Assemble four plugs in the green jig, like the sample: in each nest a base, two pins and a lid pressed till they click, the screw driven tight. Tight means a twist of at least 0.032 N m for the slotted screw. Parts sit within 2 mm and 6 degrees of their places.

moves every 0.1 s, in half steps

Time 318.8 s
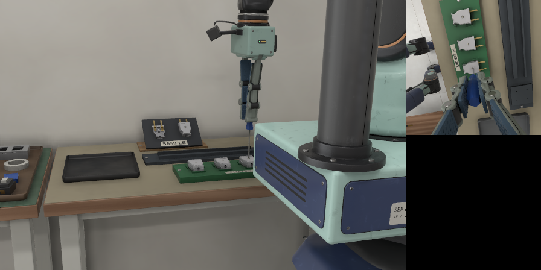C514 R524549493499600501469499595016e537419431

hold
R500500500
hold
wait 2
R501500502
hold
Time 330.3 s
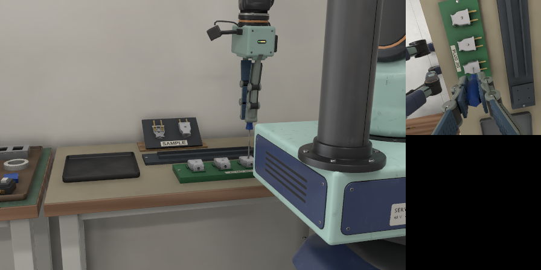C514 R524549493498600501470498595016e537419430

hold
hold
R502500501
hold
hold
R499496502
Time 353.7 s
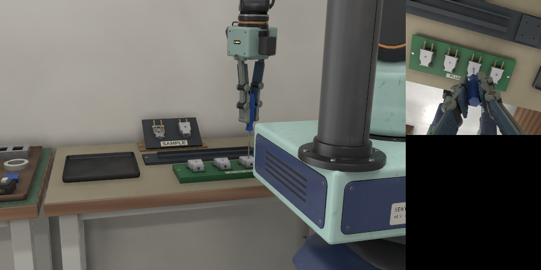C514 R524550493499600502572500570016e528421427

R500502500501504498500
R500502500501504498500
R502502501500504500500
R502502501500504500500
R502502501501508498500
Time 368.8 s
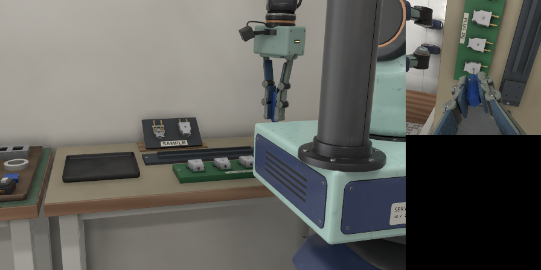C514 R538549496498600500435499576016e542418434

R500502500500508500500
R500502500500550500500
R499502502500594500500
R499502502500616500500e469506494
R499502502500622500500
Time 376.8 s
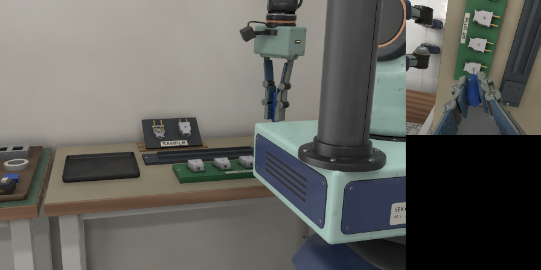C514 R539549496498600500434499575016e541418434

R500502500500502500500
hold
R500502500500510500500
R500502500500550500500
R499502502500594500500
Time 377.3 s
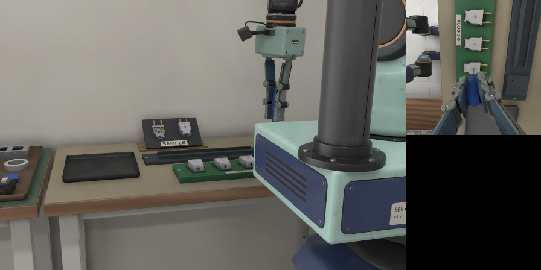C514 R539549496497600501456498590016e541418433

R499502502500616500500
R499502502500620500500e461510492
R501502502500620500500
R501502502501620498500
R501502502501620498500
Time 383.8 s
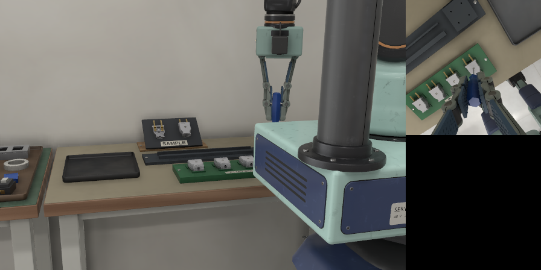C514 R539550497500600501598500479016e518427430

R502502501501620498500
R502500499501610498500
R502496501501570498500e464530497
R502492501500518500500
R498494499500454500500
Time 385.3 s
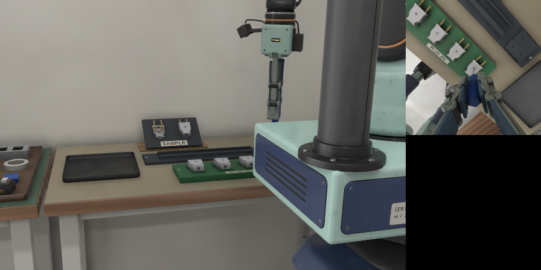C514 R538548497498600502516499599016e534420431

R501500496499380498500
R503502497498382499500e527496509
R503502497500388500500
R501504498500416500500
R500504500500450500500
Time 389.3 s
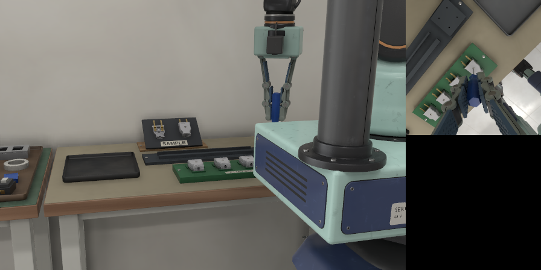C514 R539550497501600501590500457016e514429429

R504500499501612498500
R502496499499568498500e461530498
R502492501498516499500
R498494501500454500500
R498498501500406500500
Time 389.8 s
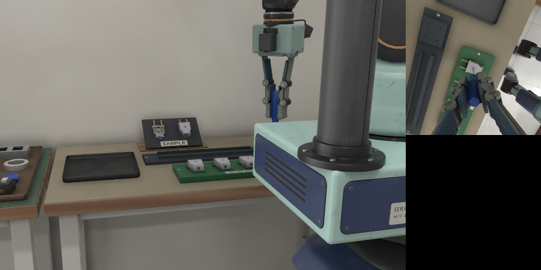C514 R539548497502600501582499443016e508433428

R498500499498384499500e553462502
R496500499498380499500
R496500499500382500500e555468504
R496498499500382500500
R496500499498380499500
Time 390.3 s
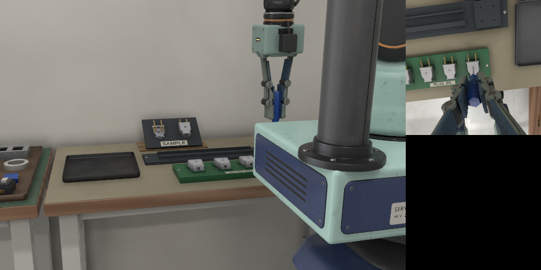C514 R538548497500600502587499549016e523424429

R499500498498380499500e549480509
R499500498499382502500
R499500496499380502500
R501500496500380500500e536490505
R501500496500382500500
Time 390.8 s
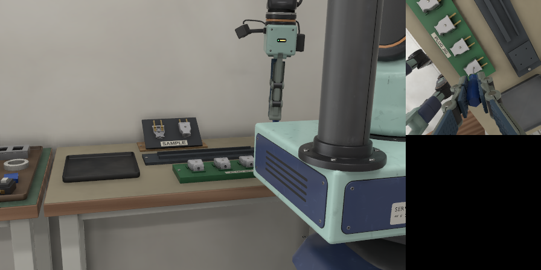C514 R538549496498600501494499600016e536419431

R499502496500380500500
R503502497500388500500
R502502499500416500500
R500504500500450500500e501502504
R499504502500480500500
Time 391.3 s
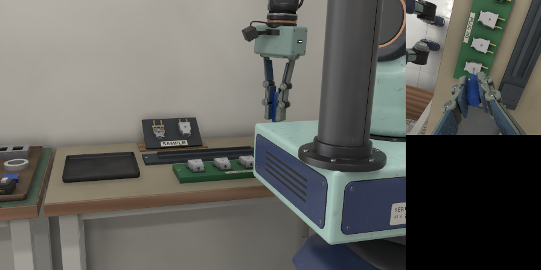C514 R539549496498600500427498568016e542418433

R498502506501498498500
R499502504500514500500
R500504500500524500500
R501504498500518500500
hold
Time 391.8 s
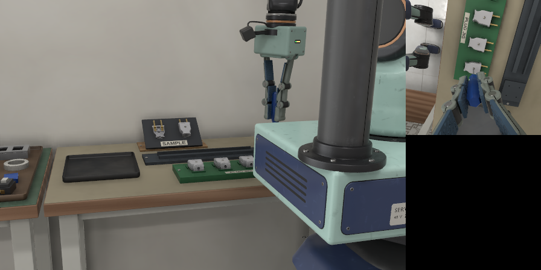C514 R539549496498600500434499576016e541419433

hold
R501502498
R501500498
R501496498
R500494500
R499496502500498500500
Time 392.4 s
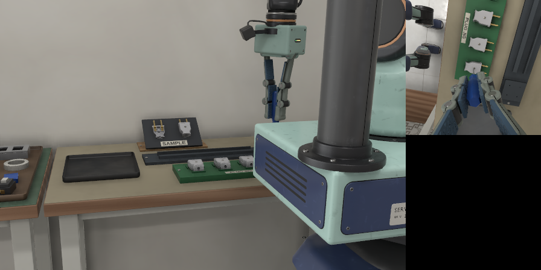C514 R539549496498600500435499576016e541418433

R500502500500494500500
R500504500500494500500
R498504499500496500500
R497504503
R498502506500502500500
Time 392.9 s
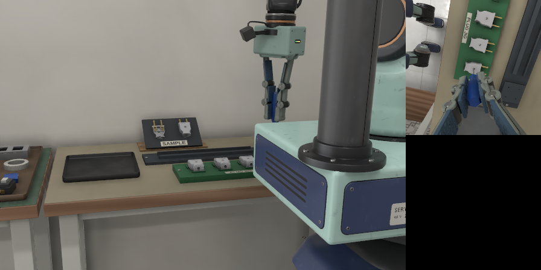C514 R539549496498600499432499573016e541419433

R499502504500506500500
R501504498502508501500
hold
hold
hold
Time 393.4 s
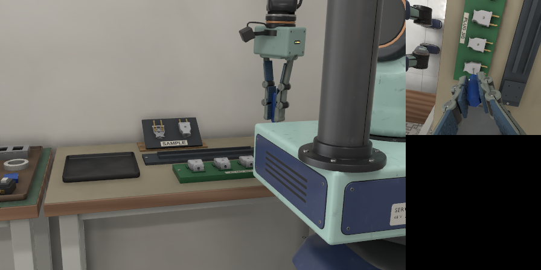C514 R538549496498600500435498576016e541419433

R500502500500550500500
R499502502500600500500
R499502502500618500500e464508495
R501502502500618500500
R501502502500618500500
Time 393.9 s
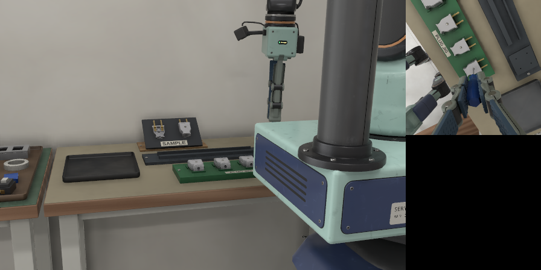C514 R538550497498600502510498600016e535420432

R501502502500620500500e454516494
R501502502500620500500
R503502503501620498500
R503502503500620500500e443528495
R504502501500620500500
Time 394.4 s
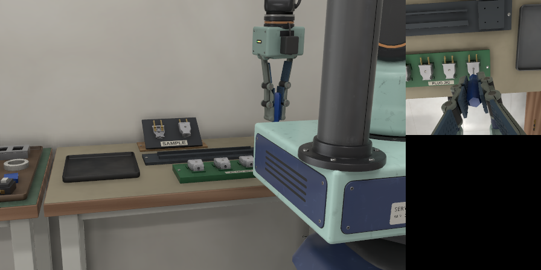C514 R539550497500600502594500534016e522424430

R504502501501620498500
R504502501501620498500e437540496
R504502499501618498500
R504500499501610498500
R502496499501570498500e464528497
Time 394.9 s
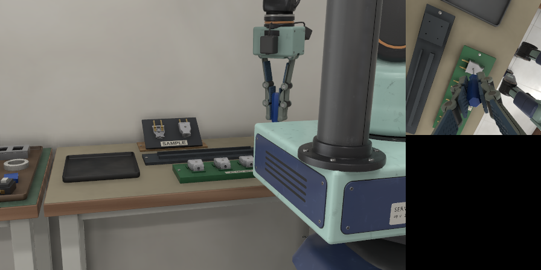C514 R540550497502600500573499432016e508434429

R500492500500516500500
R498494499500454500500
R498498501498406499500e544466499
R498498501498384499500
R496500501500380500500e557462503
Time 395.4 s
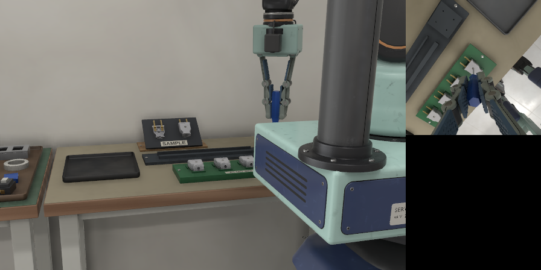C514 R539549498502600501596498473016e514429429

R496500499500380500500
R496500499498380499500
R496498499498382499500e550476507
R497500497500382500500
R497500495499380502500
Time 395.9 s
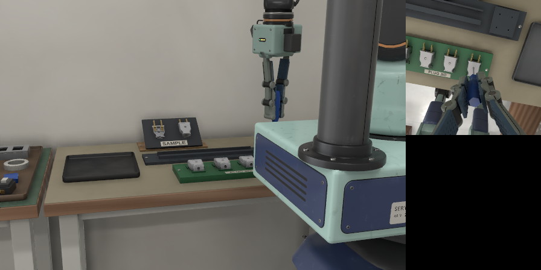C514 R538549497500600502567498575016e528421430

R499500496498380501500e542488507
R501500496498380499500
R501500496500380500500
R503500497500380500500e531492508
R503502497500386500500
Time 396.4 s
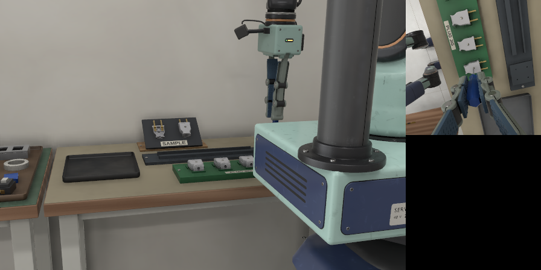C514 R539549496498600500461499592016e539419432

R501504498500416500500
R500504500500450500500
R499504504500480500500
R498502506500498500500
R499502504500514500500
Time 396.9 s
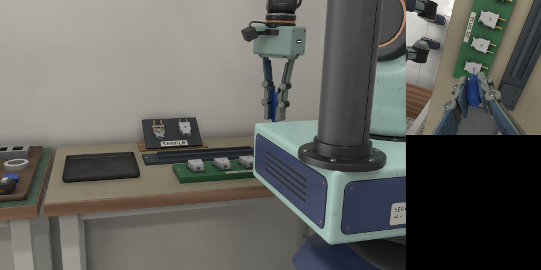C514 R539549496498600500427499568016e541418434

R500504500500522500500
R501502498502516501500
hold
R500502500500502500500
hold
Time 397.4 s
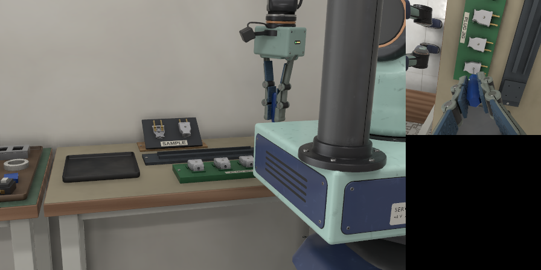C514 R539550496498600500435498576016e541418433

R500502500500510500500
R500502500500550500500e482504497
R499502502500594500500
R499502502500616500500
R501502502500620500500e460512494
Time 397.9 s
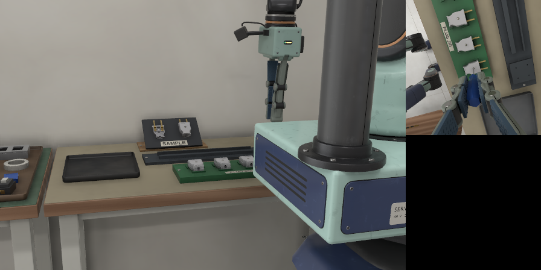C514 R538550497498600501488498599016e537419432

R501502502500620500500
R501502502501620498500
R501502502501620498500e450518493
R503502503500620500500
R503502503500618500500e443528495
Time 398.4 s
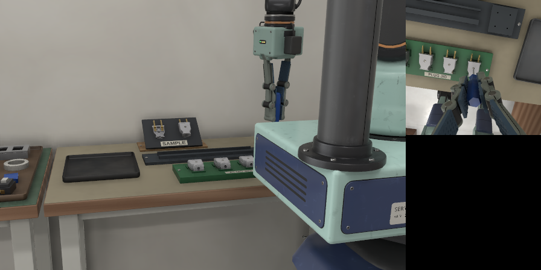C514 R539550497499600502584499554016e525423431

R504502501501620498500
R502502501501620498500
R504502501501620498500e437540496
R504502501501620498500
R502500499501612498500
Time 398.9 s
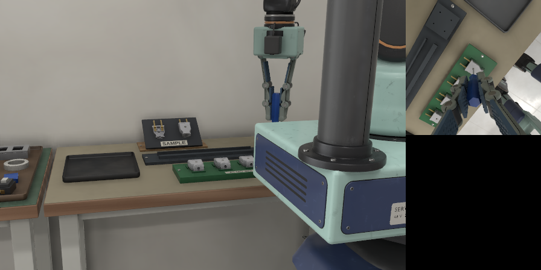C514 R539550498501600501585499448016e509433429

R502496499501570498500e466528495
R502492501500518500500
R499494502500452500500
R498498499498404499500e543464501
R498498499498384499500
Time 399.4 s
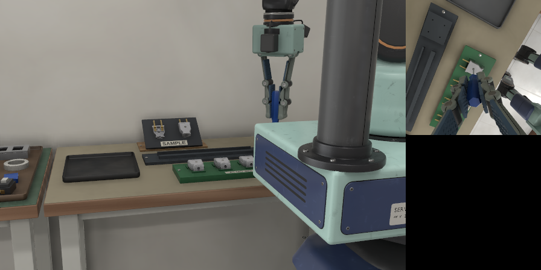C514 R539549497502600501588499453016e510432429

R496500501500382500500e555462502
R496500501499382502500
R496500499498380499500
R496498499500380500500e550476505
R497500497500380500500
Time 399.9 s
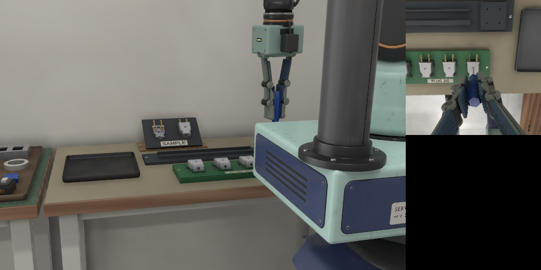C514 R538549497500600502581499558016e525423430

R499500496500380500500
R499500496500382500500
R501500496498382499500e535490507
R501500496498382499500
R501502496498382499500
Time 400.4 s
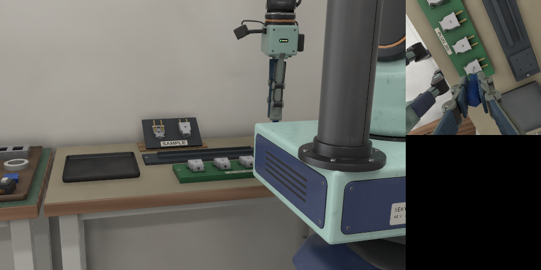C514 R538549496499600501483499599016e537419432

R503502497500386500500e525494507
R502502499500416500500
R500504500500450500500
R499504504
R498502506500498500500
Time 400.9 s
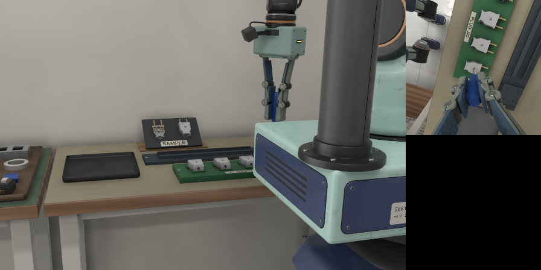C514 R539549496498600500427499568016e541418433

R499502504500514500500
R500504500502524501500
R501502498502518501500
R500502500500506500500
hold
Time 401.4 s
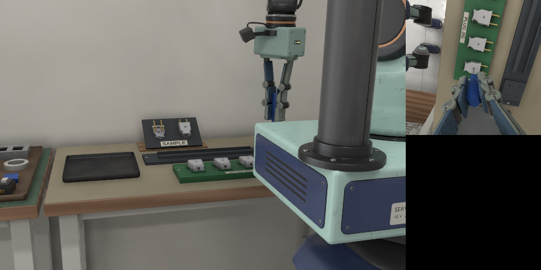C514 R539550496498600500435499576016e540419434

hold
R500502500500544500500
R500502500500588500500
R500502500500604500500e469508492
R500502500500606500500
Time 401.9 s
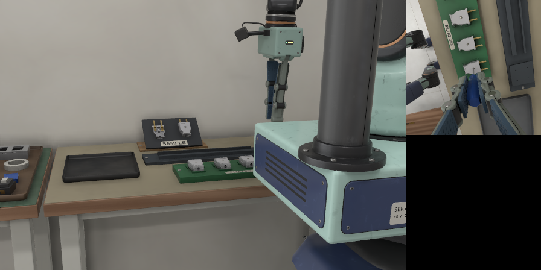C514 R539550497498600501481499598016e537419433

R499502502500604500500
R499502502500606500500e460512494
R501502502500606500500
R501502502501606498500
R502502501501606498500e450520493
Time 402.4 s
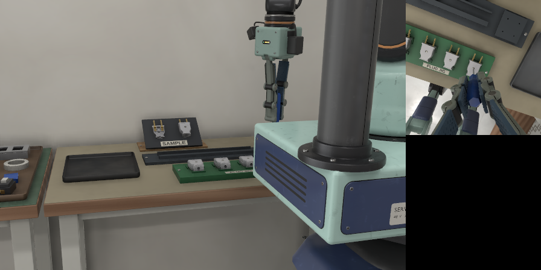C514 R539550497499600502571499570016e527422431

R502502501500606500500
R502502501500606500500
R504502501501604498500e443532495
R502502501501604498500
R502502501501602498500
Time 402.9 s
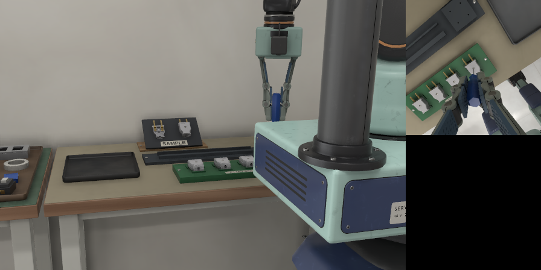C514 R539550497501600501598500479016e514429429

R502502501501584498500e455534498
R502502501500562500500
R502502501500544500500
R502502501501530498500
R502502501501522498500
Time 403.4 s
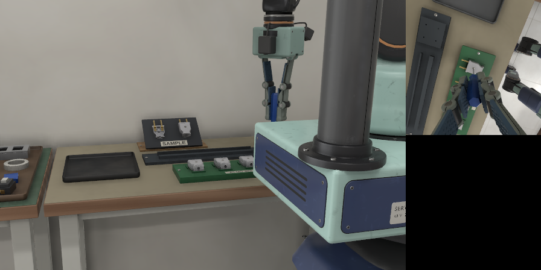C514 R539550497501600500572499431016e507435429

R502502501501516498500e486512498
R502502501501512498500
R502502501501512498500
R502502501501510498500
R502502501500506500500
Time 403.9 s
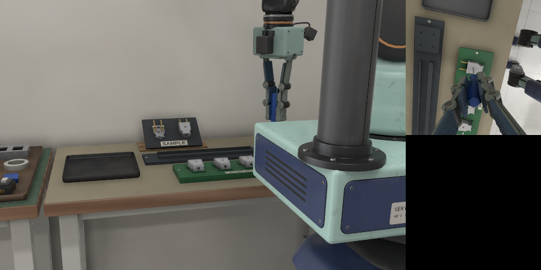C514 R539550497501600500563499422016e504437429

R502502501501504498500
R502502501501504498500
R502502501501504498500
R502502501500504500500
R502502501501504498500
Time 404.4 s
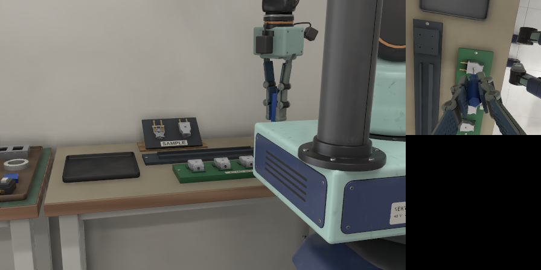C514 R539550497501600500560499420016e504437430

R500502500501504498500
R500502500501504498500
R502502501500504500500
R502502501500504500500
R502502501501506498500
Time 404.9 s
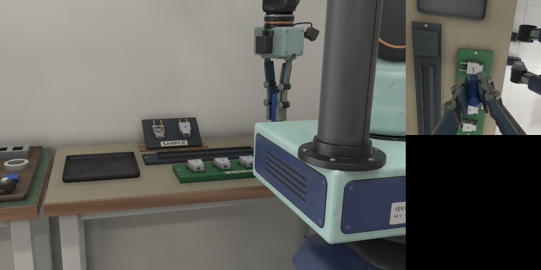C514 R539550497501600500557499418016e504437430

R500502500501508498500
R501502498501510498500
R500500500500500500500
hold
hold
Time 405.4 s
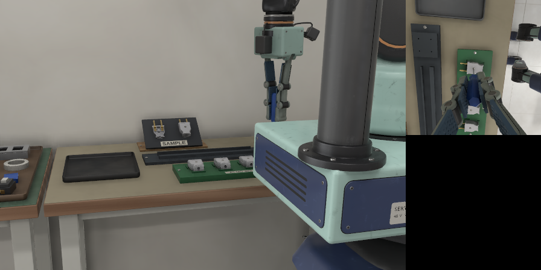C514 R539550497501600500555499416016e504437429

hold
hold
R500500500500494500500
R500498500500486500500
R500484500
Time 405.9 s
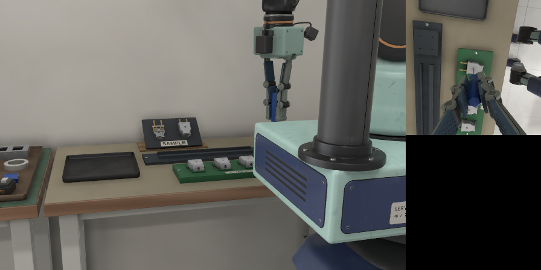C514 R539549497501600500560499420016e504437429

R494468498500494500500
R462466488501488498500
R426474476501476498500e488490435
R400482465503452497500e490488421
R388488460505432497500e504482416
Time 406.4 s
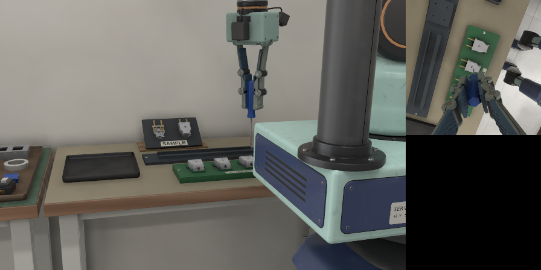C514 R522542492503600502579499439016e504433416

R386494455507422498500e512480423
R384498455507422498500
R382502452506420500500
R386504453506422500500
R391506457506422502500e520488472
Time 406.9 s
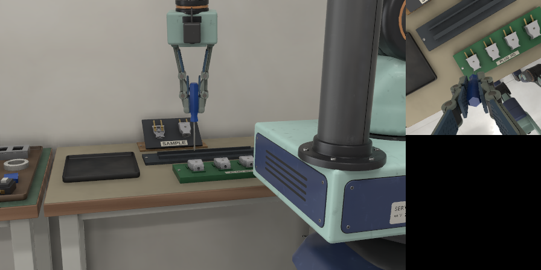C514 R491542479501599511600498509016e508429399

R390508456505420503500e517490484
R393512457505422503500e512492495
R393514457505422505500e507494504
R397516460504422507500e502496515
R398520465504422507500e495502526
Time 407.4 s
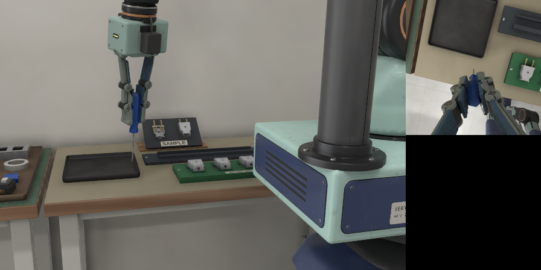C514 R462546467488598512567499574016e509428397

R400524470504422507500e486508536
R406530473502422509500e480514542
R423532480500420508500
R443530489500426508500
R464524497498444508500
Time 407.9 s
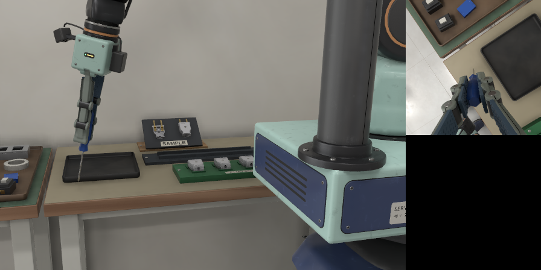C514 R441554461476597501503500600016e505431409

R481518501498466506500
R493508502499484502500
hold
R502500501500500500500
R502502501
